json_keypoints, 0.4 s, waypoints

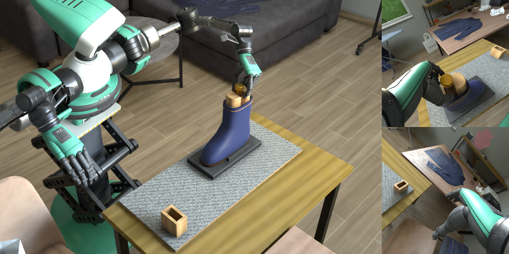R 443 -390 378, 0 0 -100, 100 0 0, 96, tips 15 -12 123, 21 106 124, 4 106 125, -13 107 122, -28 104 102. L 538 303 284, -10 -35 -93, -95 30 -1, 30, tips 15 -16 124, 16 -77 125, 6 -44 68, -10 -40 61, -21 -40 55. Camera 1219 -924 1239, -46 63 -63, 80 59 0
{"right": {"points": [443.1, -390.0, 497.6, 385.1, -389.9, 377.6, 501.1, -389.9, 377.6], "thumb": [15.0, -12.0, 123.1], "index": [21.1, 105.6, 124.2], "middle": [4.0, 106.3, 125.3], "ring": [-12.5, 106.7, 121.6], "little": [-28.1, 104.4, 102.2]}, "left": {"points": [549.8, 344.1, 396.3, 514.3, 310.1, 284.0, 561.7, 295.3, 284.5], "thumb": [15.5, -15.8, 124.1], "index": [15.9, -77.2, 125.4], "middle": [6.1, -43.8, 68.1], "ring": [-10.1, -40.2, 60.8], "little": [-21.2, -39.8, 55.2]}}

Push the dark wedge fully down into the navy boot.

{"right": {"points": [443.3, -390.1, 497.7, 385.3, -390.0, 377.6, 501.3, -390.1, 377.7]}, "left": {"points": [543.1, 345.3, 395.0, 519.3, 305.7, 282.8, 553.8, 299.6, 283.2], "thumb": [16.4, -32.4, 121.7], "index": [17.1, -59.2, 122.4], "middle": [6.1, -43.8, 64.6], "ring": [-10.0, -41.3, 57.1], "little": [-21.4, -40.8, 52.9]}}
